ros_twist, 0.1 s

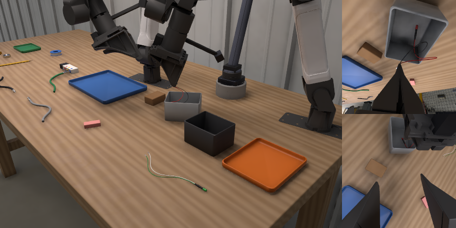R 246 -185 165, -1 56 -83, 76 54 36, 75. L 230 -61 99, 17 -32 -93, 86 50 -2, 0. Camera 870 436 415, -70 -56 -46, -62 79 -2

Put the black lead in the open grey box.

right_twist: {linear: {x: 0.000, y: 0.000, z: 0.000}, angular: {x: 0.00, y: 0.00, z: 0.00}}
right_gripper: {position: 0.075}
left_twist: {linear: {x: 0.000, y: 0.000, z: 0.000}, angular: {x: 0.00, y: 0.00, z: 0.00}}
left_gripper: {position: 0.000}
